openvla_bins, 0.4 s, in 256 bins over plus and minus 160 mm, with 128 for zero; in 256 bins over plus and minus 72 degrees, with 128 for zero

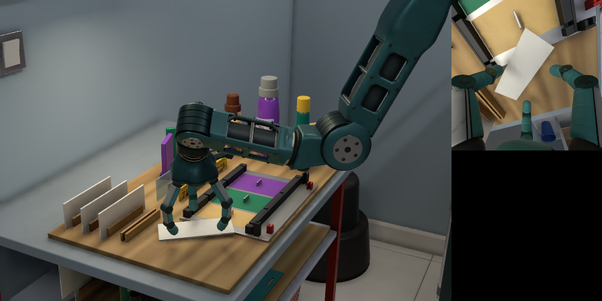R -59 136 1256, 2 90 43, 15 42 -89, 90, tips 0 -54 152, 46 27 153, -46 27 153. Base. Camera 1519, 0 -92 -38

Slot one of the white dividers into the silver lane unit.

131 132 135 124 128 129 157 128 128 128 128 128 128 128 128 128 128 128 128
